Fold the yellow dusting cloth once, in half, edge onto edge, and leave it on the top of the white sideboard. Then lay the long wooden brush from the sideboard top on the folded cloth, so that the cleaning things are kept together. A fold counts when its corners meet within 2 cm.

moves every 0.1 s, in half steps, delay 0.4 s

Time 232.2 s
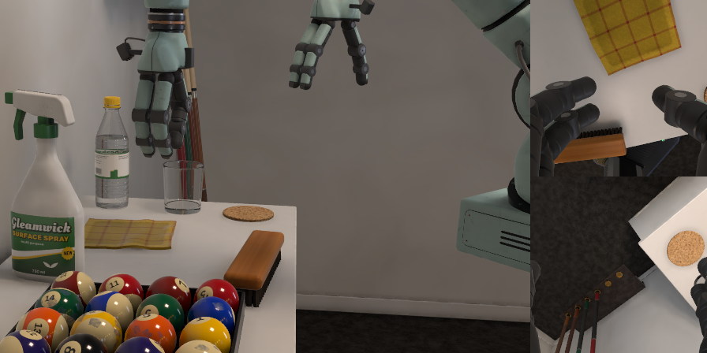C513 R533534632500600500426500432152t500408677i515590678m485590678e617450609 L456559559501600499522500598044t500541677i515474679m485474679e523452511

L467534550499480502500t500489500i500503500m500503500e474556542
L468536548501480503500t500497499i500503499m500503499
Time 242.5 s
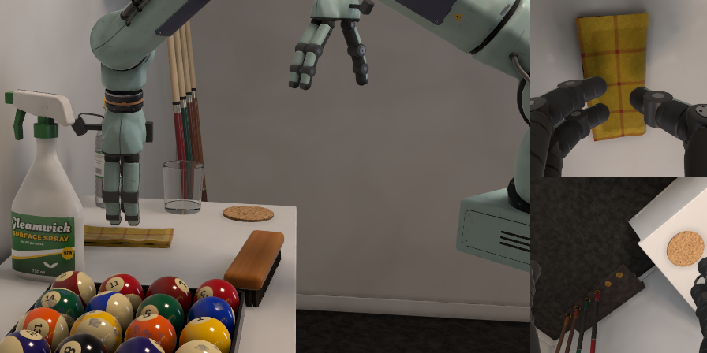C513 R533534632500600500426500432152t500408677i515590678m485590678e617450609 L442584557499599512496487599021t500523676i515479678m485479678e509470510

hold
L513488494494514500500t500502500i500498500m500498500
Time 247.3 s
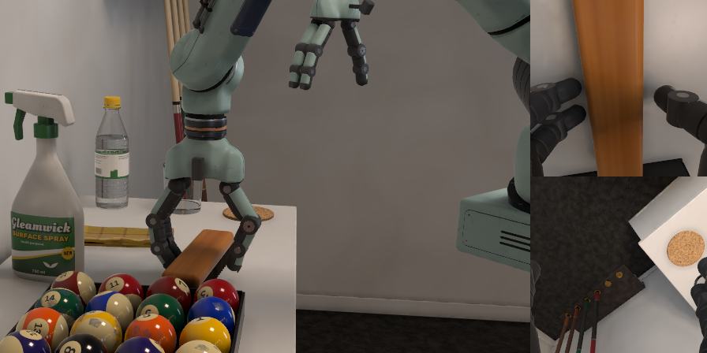C513 R533534632500600500426500432152t500408677i515590678m485590678e617450609 L478590515500600500598500482071t500548676i515453678m485454678e522452482

Lt500495500i500505500m500505500
Lt500495500i500505500m500505500
Lt500495500i500505500m500505500
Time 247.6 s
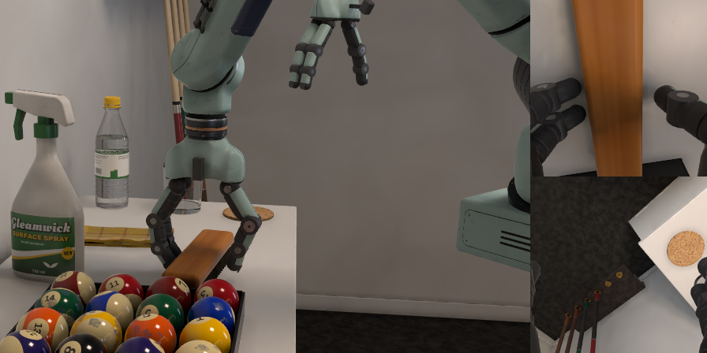C513 R533534632500600500426500432152t500408677i515590678m485590678e617450609 L478590515500600500598500482070t500547676i515454678m485454678e523451482

Lt500495500i500505500m500501500
Lt500495500i500505500m500499500
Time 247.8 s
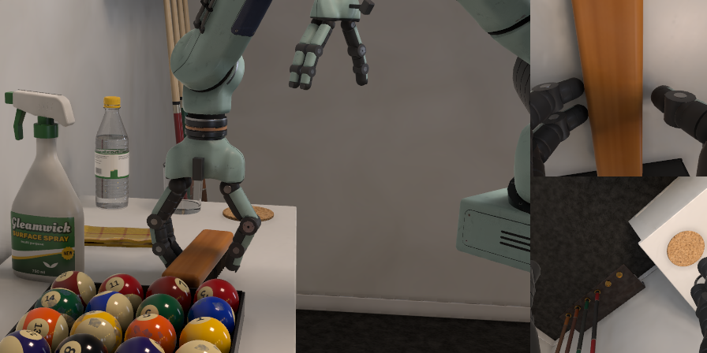C513 R533534632500600500426500432152t500408677i515590678m485590678e617450609 L478590515500600500598500482063t500543676i515458678m485458678e523451482

Lt500495500i500500501m500498500
Lt500496499i500503499m500504499
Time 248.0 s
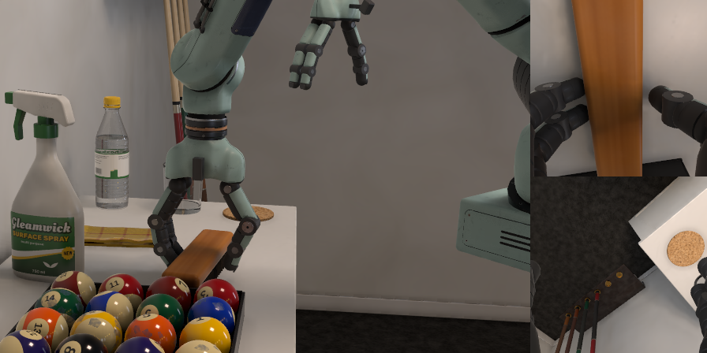C513 R533534632500600500426500432152t500408677i515590678m485590678e617450609 L478590515500600500598500482058t500540676i515460678m485460678e523451482

Lt500487497i500511498m500512498
Lt500478493i500519495m500519496
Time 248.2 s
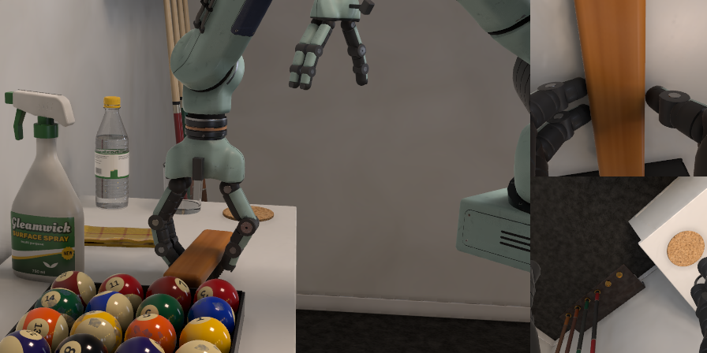C513 R533534632500600500426500432152t500408677i515590678m485590678e617450609 L478590515500600500598500482052t500537677i515463678m485461678e523451482

Lt500475491i500522494m500520495
Lt500474491i500522494m500521495
hold
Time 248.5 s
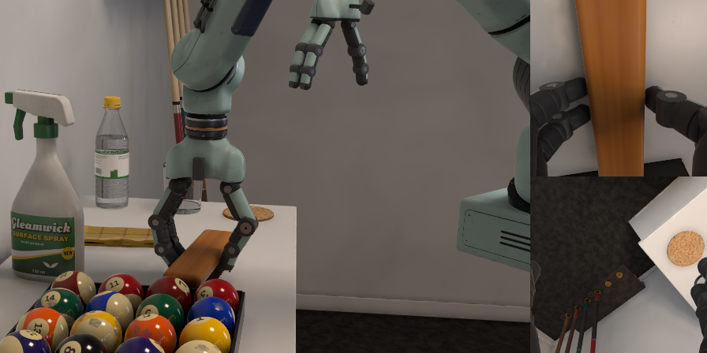C513 R533534632500600500426500432152t500408677i515590678m485590678e617450609 L478590515500600500598500482051t500535676i515463678m485462678e523451482

hold
L502478507500504500500
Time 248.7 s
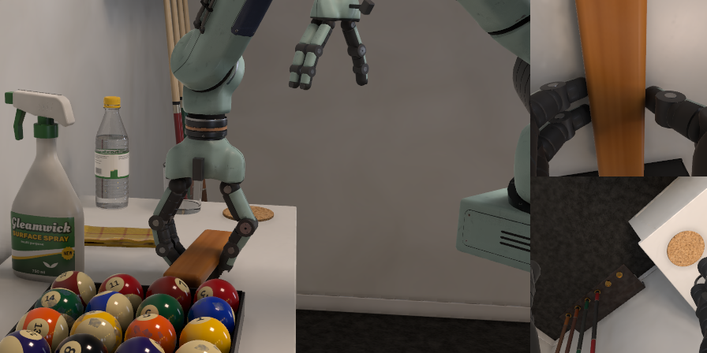C513 R533534632500600500426500432152t500408677i515590678m485590678e617450609 L478590515500600500598500482048t500534676i515464678m485463678e522451482

L501456515500506500500
L498444529502510501500
L492448540500516500500
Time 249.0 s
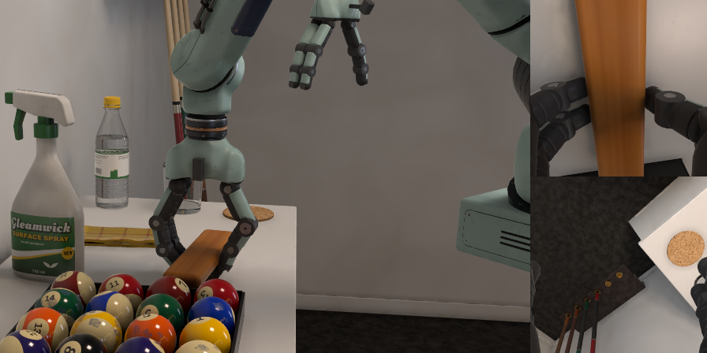C513 R533534632500600500426500432152t500408677i515590678m485590678e617450609 L478590515500600500598500482048t500534676i515464678m485464678e522451482

L487462547500526500500
L485478548500534500500
